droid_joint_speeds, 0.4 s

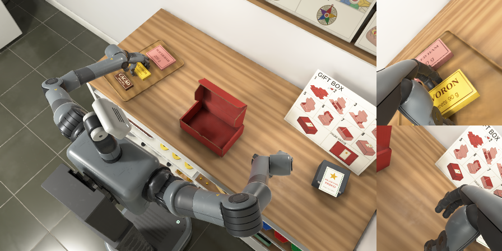R joints 2 134 -32 129 97 -20 32, 439 -442 989, -17 0 -98, 98 -1 -17, 55, tips 17 11 124, 27 82 125, 6 83 124, -16 82 121. L joints 20 69 -33 89 71 -40 -1, 602 431 842, 0 0 -100, -96 28 0, 74, tips 17 -1 123, 28 -92 125, 6 -92 124, -17 -92 121. Torso joints 680. Base. Camera -131 -463 2245, 37 30 -88, 58 -81 -3

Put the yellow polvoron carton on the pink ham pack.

[0.00, 0.00, 0.00, 0.00, 0.00, 0.00, 0.00, 0.43, 0.000, 0.000, 0.000, 0.000, 0.000, 0.000, 0.000, 0.000, 0.000, 0.000, 0.000, 0.000, 0.00, 0.00, 0.00, 0.00, 0.00, 0.00, 0.00, 0.52, 0.000, -0.039, 0.000, -0.004, 0.034, 0.000, 0.000, 0.034, 0.000, 0.004, 0.035, 0.000, 0.000, 0.000, 0.000, 0.000]
